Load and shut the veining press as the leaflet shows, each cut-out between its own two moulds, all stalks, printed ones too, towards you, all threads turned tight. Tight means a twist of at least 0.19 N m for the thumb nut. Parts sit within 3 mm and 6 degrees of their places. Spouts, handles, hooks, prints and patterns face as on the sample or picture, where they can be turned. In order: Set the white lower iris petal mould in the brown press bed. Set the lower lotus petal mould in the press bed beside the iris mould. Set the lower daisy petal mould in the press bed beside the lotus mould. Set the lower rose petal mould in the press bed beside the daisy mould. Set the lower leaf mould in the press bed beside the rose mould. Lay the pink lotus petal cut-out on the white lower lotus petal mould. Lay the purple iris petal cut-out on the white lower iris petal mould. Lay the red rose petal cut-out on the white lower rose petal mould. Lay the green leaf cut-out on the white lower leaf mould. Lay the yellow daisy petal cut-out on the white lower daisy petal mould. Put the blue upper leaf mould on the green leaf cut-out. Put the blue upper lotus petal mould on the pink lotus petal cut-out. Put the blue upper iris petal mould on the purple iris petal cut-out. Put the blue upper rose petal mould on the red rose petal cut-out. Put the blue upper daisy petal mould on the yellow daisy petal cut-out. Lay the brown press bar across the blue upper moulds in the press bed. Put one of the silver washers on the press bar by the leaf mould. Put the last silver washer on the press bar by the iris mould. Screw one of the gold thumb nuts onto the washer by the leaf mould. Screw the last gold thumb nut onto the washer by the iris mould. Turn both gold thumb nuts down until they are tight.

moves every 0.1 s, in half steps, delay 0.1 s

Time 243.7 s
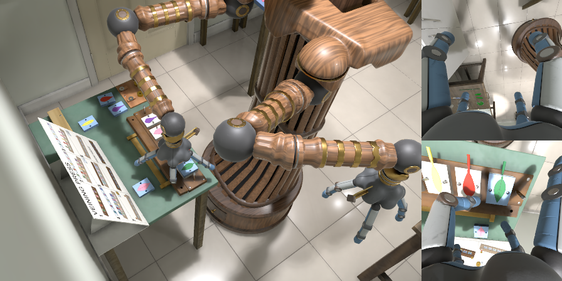C556 R478828433501600500513500401075t500452679i643500660m500547679r354500657e433727523 L626761367500600500405500532195t500610679i610500679m500390679r390500679e524696381

R466498487498420500500i505500496e500502500
R466498487499418502500e500502500
R466498487499418502500i503500497e503506493
R466500485500420500500e503508493
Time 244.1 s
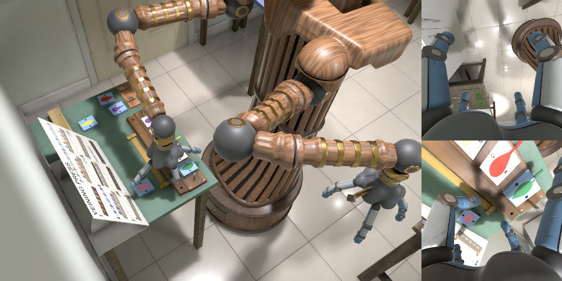C556 R471827430500600500568500427075t500452679i647500657m500547679r354500657e433728523 L625761367500600500405500532195t500610679i610500679m500390679r390500679e524696381

R464500486500420500500i499500500e503508493
R466502487499420502500e501512496
R466500487498420500500e503510493
R464502488498418500500i501500500e503506493
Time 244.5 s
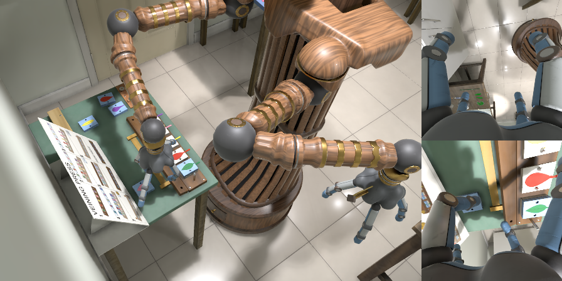C556 R463828426501600500598499479075t500452679i645500657m500547679r354500657e433729522 L626761367500600500405500532195t500610679i610500679m500390679r390500679e524696381

R464506486499418502500i500500501e503514493
R466504485499418502500i500500501e502516491
R466512487500420500500e504514489
R467516489500424500500e506514488
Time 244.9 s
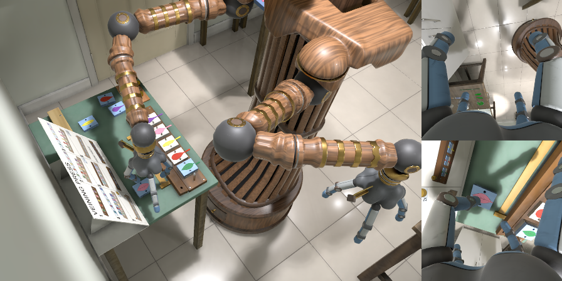C556 R455830423501600501591499541075t500452679i645500658m500547679r354500657e433732521 L626761367500600500405500532195t500610679i610500679m500390679r390500679e524696381

R473518490498436500500i501500499
R482522494499458502500i502500498
R489520498499476502500
hold
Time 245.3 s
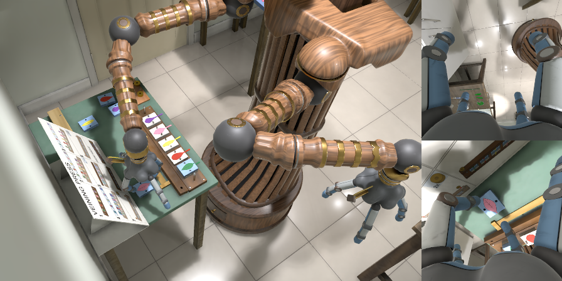C556 R450835421500600501572499570075t500452679i644500659m500547679r354500657e434735520 L625761367500600500405500532195t500610679i610500679m500390679r390500679e524696381

hold
hold
R502498501500500500500
hold
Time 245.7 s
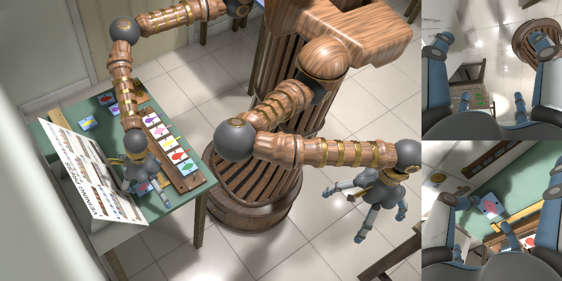C556 R450835421500600500571500570075t500452679i644500659m500547679r354500657e434735520 L626761367500600500405500532195t500610679i610500679m500390679r390500679e524696381

hold
R500510502503500503500
R500520500506500507500
R500526500506500507500
